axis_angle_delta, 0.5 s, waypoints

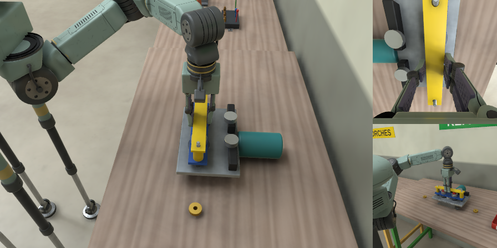R 696 -84 135, 0 0 -100, -100 0 0, 33. Base. Camera 708 -645 670, -6 70 -71, 100 7 -1

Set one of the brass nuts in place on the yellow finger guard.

position: 0.0 -0.9 2.2; gripper: 4.9
base: 0.0 0.0 0.0
